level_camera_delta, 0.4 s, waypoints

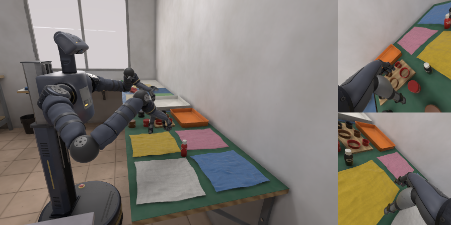R -49 393 857, -4 100 8, 84 0 55, 79, tips 15 3 127, 21 96 127, 4 98 125, -12 100 122, -28 98 106. L -156 337 1208, 3 100 -2, -100 3 -6, 84, tips 15 2 126, 21 -96 126, 4 -98 125, -12 -99 122, -28 -98 106. Base. Camera 522, 1 33 95, 100 -3 0

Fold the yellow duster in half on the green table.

R499519500500500500504t500494498i500504499m500497500r500497500l500499500 L520506441498501499492t500496499i500504500m500505500r500505500l500503501
